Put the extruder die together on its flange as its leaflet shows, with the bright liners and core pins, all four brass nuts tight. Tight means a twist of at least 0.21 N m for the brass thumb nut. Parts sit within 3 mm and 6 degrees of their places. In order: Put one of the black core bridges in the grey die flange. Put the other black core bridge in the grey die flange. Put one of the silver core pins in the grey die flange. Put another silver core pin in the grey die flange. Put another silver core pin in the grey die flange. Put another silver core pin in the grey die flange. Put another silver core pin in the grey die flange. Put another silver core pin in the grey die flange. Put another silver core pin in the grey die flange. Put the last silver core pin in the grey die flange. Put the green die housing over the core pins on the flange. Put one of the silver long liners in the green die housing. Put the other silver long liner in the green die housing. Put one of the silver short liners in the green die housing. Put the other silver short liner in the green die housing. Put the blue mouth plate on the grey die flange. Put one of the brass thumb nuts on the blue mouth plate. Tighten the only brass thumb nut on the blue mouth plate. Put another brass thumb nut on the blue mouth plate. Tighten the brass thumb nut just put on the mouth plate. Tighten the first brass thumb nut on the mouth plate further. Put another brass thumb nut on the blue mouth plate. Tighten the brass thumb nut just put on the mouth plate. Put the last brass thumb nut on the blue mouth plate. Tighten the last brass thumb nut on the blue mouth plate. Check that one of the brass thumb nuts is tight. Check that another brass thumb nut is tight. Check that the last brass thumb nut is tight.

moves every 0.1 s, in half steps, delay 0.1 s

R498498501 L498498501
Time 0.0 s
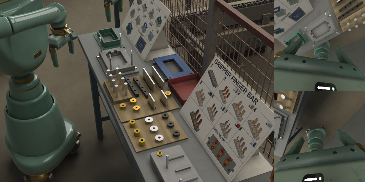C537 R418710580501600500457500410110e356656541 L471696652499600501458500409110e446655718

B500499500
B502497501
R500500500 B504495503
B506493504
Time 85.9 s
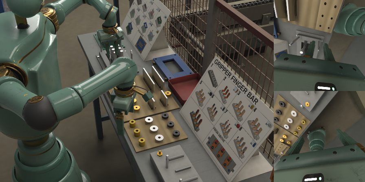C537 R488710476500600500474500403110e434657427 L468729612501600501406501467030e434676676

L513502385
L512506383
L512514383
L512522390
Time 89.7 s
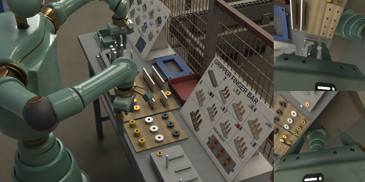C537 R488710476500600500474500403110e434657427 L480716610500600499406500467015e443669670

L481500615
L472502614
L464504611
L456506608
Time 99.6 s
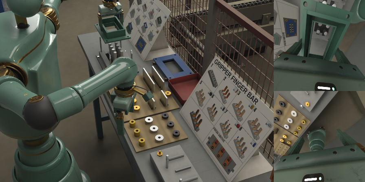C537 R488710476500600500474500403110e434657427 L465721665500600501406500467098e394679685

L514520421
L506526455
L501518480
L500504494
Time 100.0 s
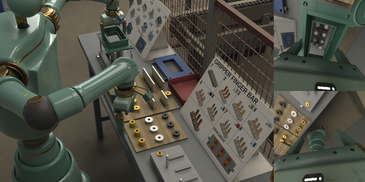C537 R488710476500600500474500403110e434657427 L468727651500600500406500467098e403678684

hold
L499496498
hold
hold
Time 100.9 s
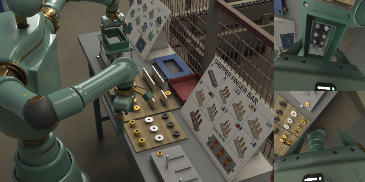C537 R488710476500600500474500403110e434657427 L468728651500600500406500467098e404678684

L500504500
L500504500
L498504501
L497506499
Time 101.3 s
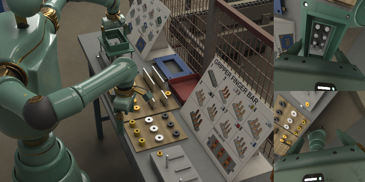C537 R488710476500600500474500403110e434657427 L469731651500600500406500467098e404678684

L499506498
L499506498
L500506500
L498506501
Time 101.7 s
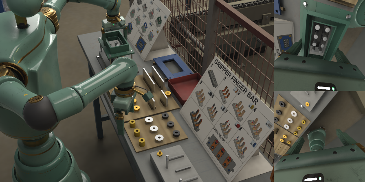C537 R488710476500600500474500403110e434657427 L469733651500600500406500467098e404678684

L498504501
L499506498
L499506498
hold
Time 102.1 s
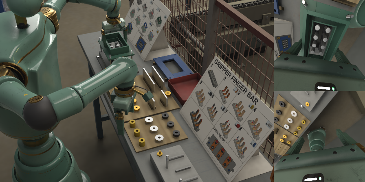C537 R488710476500600500474500403110e434657427 L469736651500600500406500467098e404678684

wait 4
L499494498
hold
hold
L499512498
L499534498
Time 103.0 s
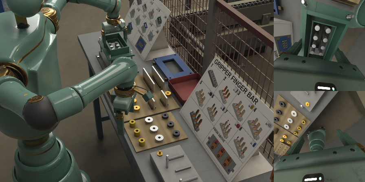C537 R488710476500600500474500403110e434657427 L469736651500600500406500467098e404678684

L499548498
L499548498
L499538498
L499526498
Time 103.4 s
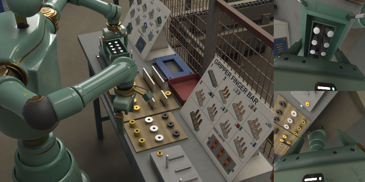C537 R488710476500600500474500403110e434657427 L469746651500600500406500467098e405679684

L499514498
L499508498
L499502498
hold
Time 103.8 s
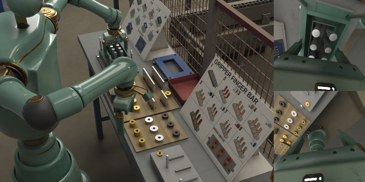C537 R488710476500600500474500403110e434657427 L468751651500600499406500467098e406679684

hold
L499494498500500500500
hold
hold
L499494498
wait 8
L499498498500500500514
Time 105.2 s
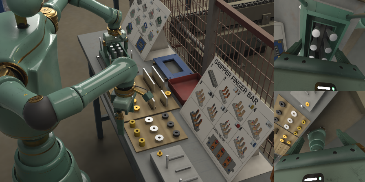C537 R488710476500600500474500403110e434657427 L468751651500600500406499467098e406679684

hold
hold
L498500501
hold
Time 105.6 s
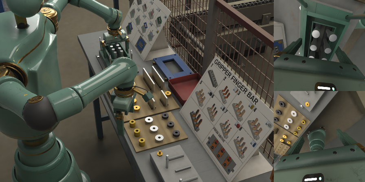C537 R488710476500600500474500403110e434657427 L469751650500600500406499467110e406679684

L498488501
L500470500
L500440500502500499500
L502418495502500499460
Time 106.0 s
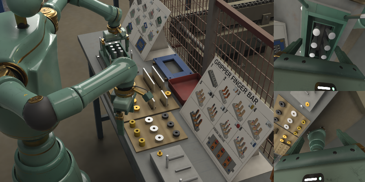C537 R488710476500600500474500403110e434657427 L469748650500600499406499467110e406679684

L520420475500500500460
L542438449500502500460
L561462431501502502460
L568482422501500502460
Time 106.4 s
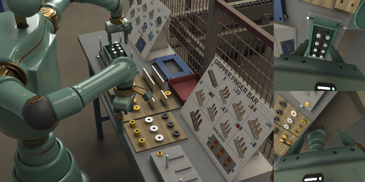C537 R488710476500600500474500403110e434657427 L475732643500600500405500467056e411678683

L567494420500500500483
L566496418e598492455
L567498420e590490451
L569500419
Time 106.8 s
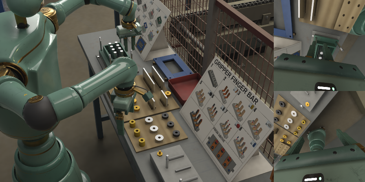C537 R488710476500600500474500403110e434657427 L490731626499600500405500468024e433677676

L567510420
L566520422499502498500
L556544435
L542564449
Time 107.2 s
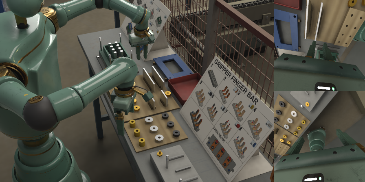C537 R488710476500600500474500403110e434657427 L504734610499600500405499468024e451677663

L525568471
L511556489
L502532499
L498514501
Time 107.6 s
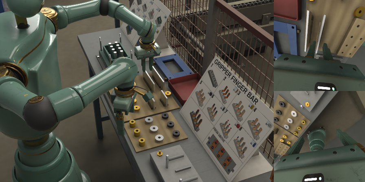C537 R488710476500600500474500403110e434657427 L508747604499600500405499468024e458683656

L500504500
hold
hold
L498500501
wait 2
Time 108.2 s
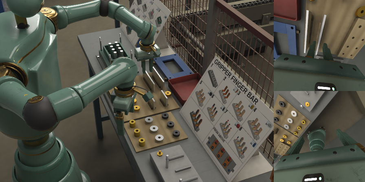C537 R488710476500600500474500403110e434657427 L509748604500600500405500468024e458684656

L502514495500498500500
L506530487
L507532484500498500500
L506522487500498500500
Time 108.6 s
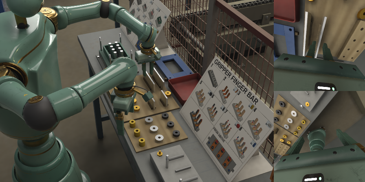C537 R488710476500600500474500403110e434657427 L509752603500600500405500467024e459686654

L502510493
L499502498
hold
L498500501500500500476
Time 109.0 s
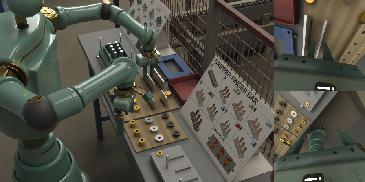C537 R488710476500600500474500403110e434657427 L510754601500600500406500467024e460688653

hold
hold
hold
L500496500
L500480500
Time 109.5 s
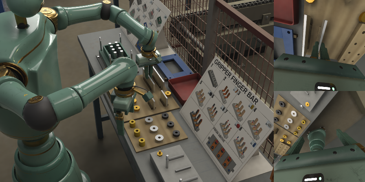C537 R488710476500600500474500403110e434657427 L510754601500600500406500467008e460688653

L496456501
L489424504
L476400510
L458396519
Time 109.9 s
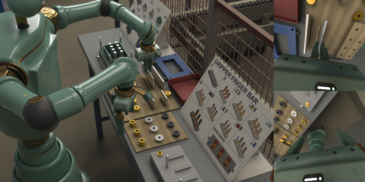C537 R488710476500600500474500403110e434657427 L509744602500600500406500467008e459684654

L439408531502500499500
L423430543503500501500
L413448552
L408466562503500503500
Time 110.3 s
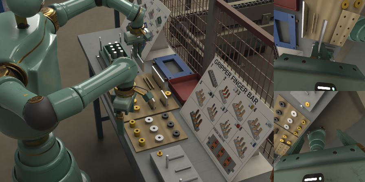C537 R488710476500600500474500403110e434657427 L495727609500600501406501467008e451674663

L409480570
L414490575
L418496580503500501500
L422500587503500503500
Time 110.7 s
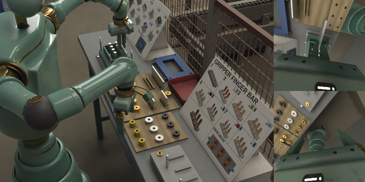C537 R488710476500600500474500403110e434657427 L479723622500600502406500467008e433674676

L428504591503500503500
L437510591
L448518585503500501500
L466532556
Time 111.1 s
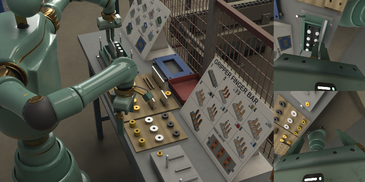C537 R488710476500600500474500403110e434657427 L463725643499600504406500467008e409677684

L487542522
L499530503
L499510498
L497500499
